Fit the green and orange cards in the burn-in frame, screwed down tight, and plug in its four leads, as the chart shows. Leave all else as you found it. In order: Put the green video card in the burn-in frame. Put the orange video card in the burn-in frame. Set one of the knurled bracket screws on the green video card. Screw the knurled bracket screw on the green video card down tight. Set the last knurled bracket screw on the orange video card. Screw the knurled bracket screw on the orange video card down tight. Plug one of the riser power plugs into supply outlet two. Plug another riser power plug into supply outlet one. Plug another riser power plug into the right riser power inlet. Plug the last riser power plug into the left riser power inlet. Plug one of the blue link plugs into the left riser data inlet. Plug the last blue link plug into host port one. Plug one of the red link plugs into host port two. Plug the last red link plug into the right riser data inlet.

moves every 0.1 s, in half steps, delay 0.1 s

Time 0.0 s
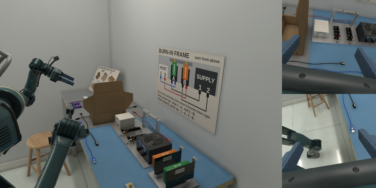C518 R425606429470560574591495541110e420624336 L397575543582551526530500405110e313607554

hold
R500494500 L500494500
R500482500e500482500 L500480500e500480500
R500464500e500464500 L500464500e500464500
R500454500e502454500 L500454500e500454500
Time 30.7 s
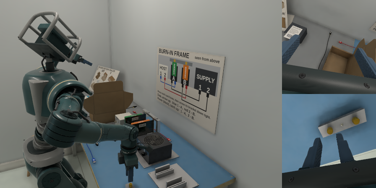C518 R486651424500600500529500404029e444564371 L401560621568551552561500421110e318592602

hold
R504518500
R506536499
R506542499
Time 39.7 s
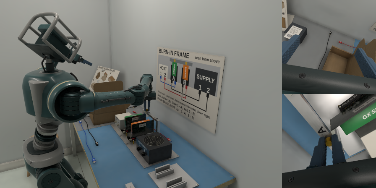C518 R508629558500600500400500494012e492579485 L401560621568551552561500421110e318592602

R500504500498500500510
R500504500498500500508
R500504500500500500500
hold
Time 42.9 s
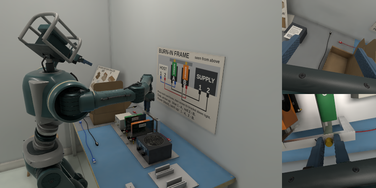C518 R508629558500600500436500576020e492575485 L401560621568551552561500421110e318592602

R500500500500396500500
R500500500500436500500
R500500500500476500500
hold
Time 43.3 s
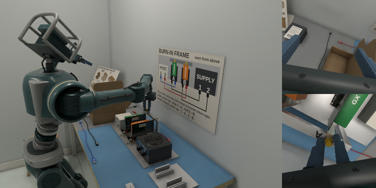C518 R508629558500600500407500536020e492575485 L401560621568551552561500421110e318592602

hold
R500500500500502500480
hold
hold
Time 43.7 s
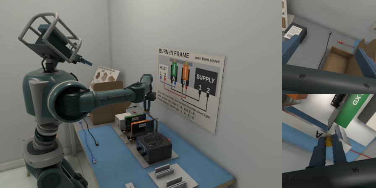C518 R508629558500600500407500536012e492575485 L401560621568551552561500421110e318592602

hold
R500500500500508500500
R500502500500546500500
R500502500500588500500
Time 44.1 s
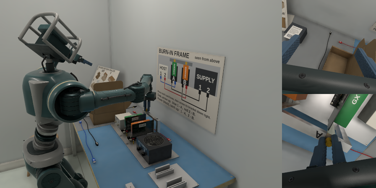C518 R508629558500600500413500549012e492575485 L401560621568551552561500421110e318592602

R500502500500606500500
R500502500500610498500
R500502500500610498500
R500502500500610498500
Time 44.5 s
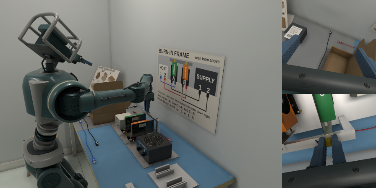C518 R508629558500600500477500597012e492575485 L401560621568551552561500421110e318592602

R500502500500610500500
R500502500500612500500
R500502500500612498500
R500502500500610498500
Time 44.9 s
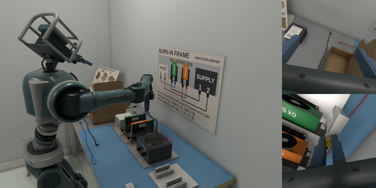C518 R508629558500600500557500582012e492576485 L401560621568551552561500421110e318592602

R500502500500610500500
R500502500500612500500
R500502500500612498500
R500502500500610498500
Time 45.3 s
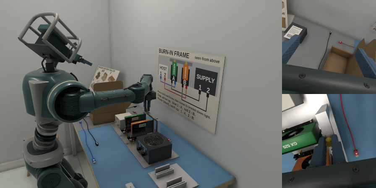C518 R508629558500600500600500503012e492576485 L401560621568551552561500421110e318592602

R500500500500612500500
R500500500500612500500
R500500500500610498500
R500500500500610498500
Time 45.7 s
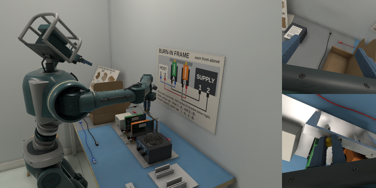C518 R508629558500600501577500436012e492576485 L401560621568551552561500421110e318592602

R500500500500610498500
R500500500498612498500
R500500500498612500500
R500500500500612498500
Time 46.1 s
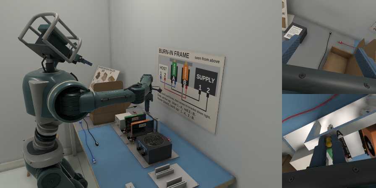C518 R509629558500600500503500400012e492577485 L401560621568551552561500421110e318592602

R500500500500610498500
R500500500500610498500
R500500500500612500500e498512504
R500500500500612500500
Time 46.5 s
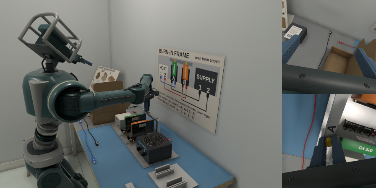C518 R509629558500600500421500438012e492578485 L401560621568551552561500421110e318592602

R500500500500610498500
R500500500500602498500
R500500500500564500500
R500500500500522500500
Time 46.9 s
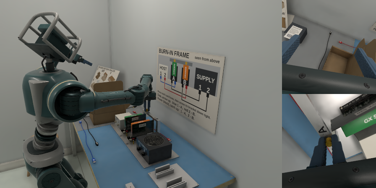C518 R509629558500600500400500492012e492579485 L401560621568551552561500421110e318592602

R500500500500504500500
hold
R500500500500500500510
R500500500500500500508
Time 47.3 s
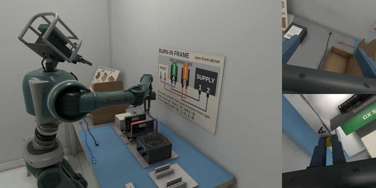C518 R509629558500600500400500494017e492579485 L401560621568551552561500421110e318592602

hold
hold
R500500500500492500500
R500500500500454500500
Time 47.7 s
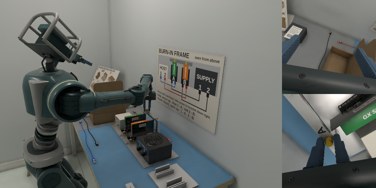C518 R509629558500600500400500491020e492579485 L401560621568551552561500421110e318592602

R500500500500412502500
R500500500500394502500
R500500500500390500500
R500500500500388500500
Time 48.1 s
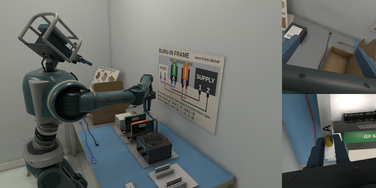C518 R508629558500600500432500427020e492578485 L401560621568551552561500421110e318592602

R500500500500388502500
R500500500500388502500
R500500500500388500500
R500500500500388500500
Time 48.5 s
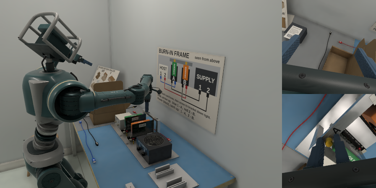C518 R508629558500600500509500400020e492577485 L401560621568551552561500421110e318592602

R500500500500390502500
R500500500500390502500
R500500500500390502500
R500500500500388500500
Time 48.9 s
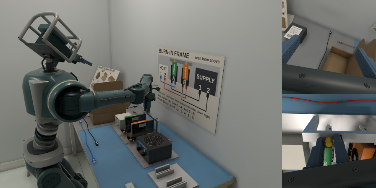C518 R508629558500600500580500440020e492577485 L401560621568551552561500421110e318592602

R500500502500390500500
R500500500500388502500
R500500500500388502500
R502500500500388502500
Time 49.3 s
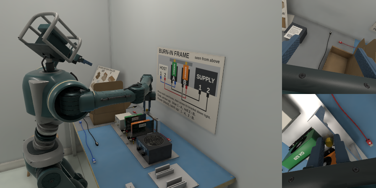C518 R508629558500600500598500519020e492576485 L401560621568551552561500421110e318592602

R500500500500390502500
R500500500500390502500
R500500500500388500500
R500500500500390500500
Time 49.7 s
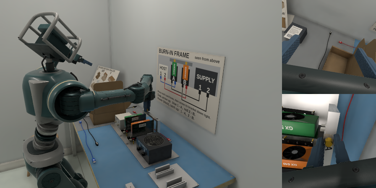C518 R509629558500600500552500585020e492576485 L401560621568551552561500421110e318592602

R500498500500390502500
R500498500500390502500
R500500500500390502500
R500500500500388500500
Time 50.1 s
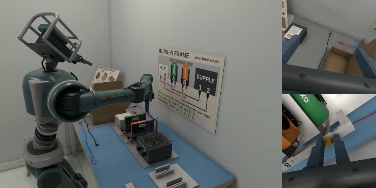C518 R509629558500600500472500596020e492575485 L401560621568551552561500421110e318592602

R500500500500388500500
R500500500500390502500
R500500500500398502500
R500500500500436500500
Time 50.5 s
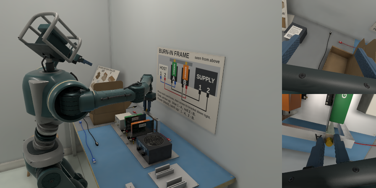C518 R509629558500600500411500546020e492575485 L401560621568551552561500421110e318592602

R500500500500476500500
hold
hold
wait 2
R500502500500500500480
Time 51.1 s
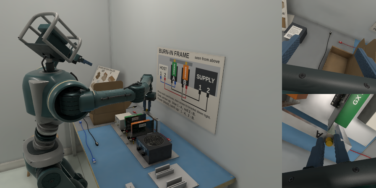C518 R509629558500600500407500536020e492575485 L401560621568551552561500421110e318592602

hold
R500500500
hold
hold
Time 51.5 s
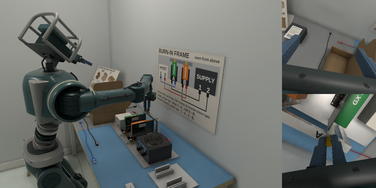C518 R508629558500600500407500536012e492575485 L401560621568551552561500421110e318592602

hold
R500500500500524498500
R500500500500570498500
R500500500500600498500
R500500500500608498500
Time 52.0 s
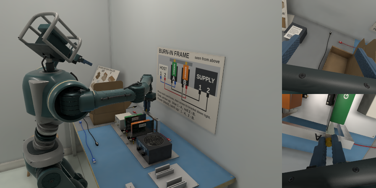C518 R508629558500600500431500573012e492575485 L401560621568551552561500421110e318592602

R500500500500610498500
R500500500500612498500
R500500500500612498500
R500500500500612498500
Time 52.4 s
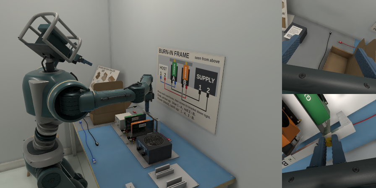C518 R509629558500600500507500600012e492576485 L401560621568551552561500421110e318592602

R500500500500612498500
R500500500500610500500
R500500500500612500500
R500500500500612498500
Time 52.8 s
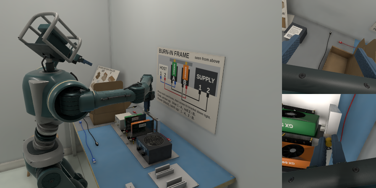C518 R508629558500600500579500561012e492576485 L401560621568551552561500421110e318592602

R500500500500610498500
R500500500500610498500
R500500500500612498500
R500500500500612498500
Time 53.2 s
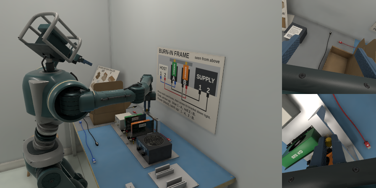C518 R508630558500600500598500482012e492576485 L401560621568551552561500421110e318592602

R500500500500610498500
R500500500500610498500
R500500500500610498500
R500500500500610498500
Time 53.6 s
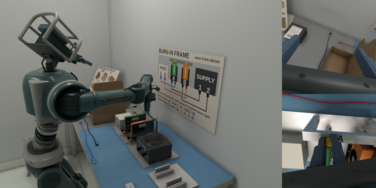C518 R508630558500600500553500415012e492577485 L401560621568551552561500421110e318592602

R500500500500610498500
R500500500500612498500
R500500500500612498500
R500500500500610500500
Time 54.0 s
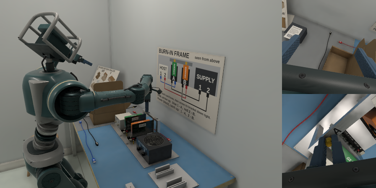C518 R508630558500600500473501404012e492577485 L401560621568551552561500421110e318592602

R500500500500612500500
R500500500498610498500
R500500500498610498500e496508502
R500500500500612500500
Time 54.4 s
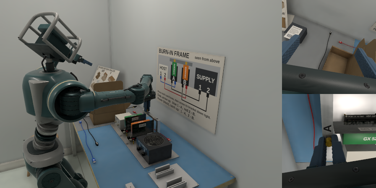C518 R508630558500600500410500456012e492578485 L401560621568551552561500421110e318592602

R500500500500586500500
R500500500500542500500
hold
hold
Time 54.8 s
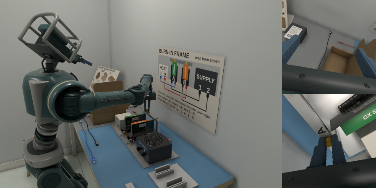C518 R508630558500600500400500494012e492579485 L401560621568551552561500421110e318592602

R500500500500500500510
R500500500500500500508
hold
hold
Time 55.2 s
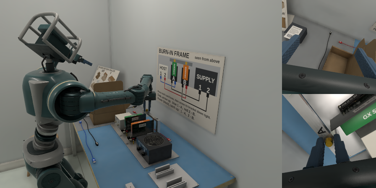C518 R509630558500600500400500494020e492579485 L401560621568551552561500421110e318592602

R500500500500492500500
R500500500500454500500
R500500500500412500500
R500498500500392502500
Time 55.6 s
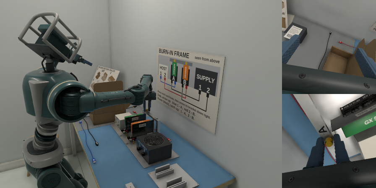C518 R508630558500600500408500461020e492578485 L401560621568551552561500421110e318592602

R500500500500388502500
R500500500500388500500
R500500500500388500500
R500500500500388502500
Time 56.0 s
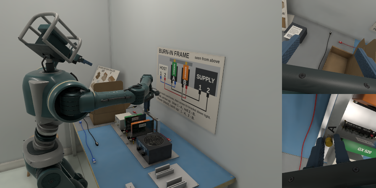C518 R508629558500600500467500406020e492578485 L401560621568551552561500421110e318592602

R500500500500388502500
R500500500500390502500
R500500500500390500500
R500500500500390500500
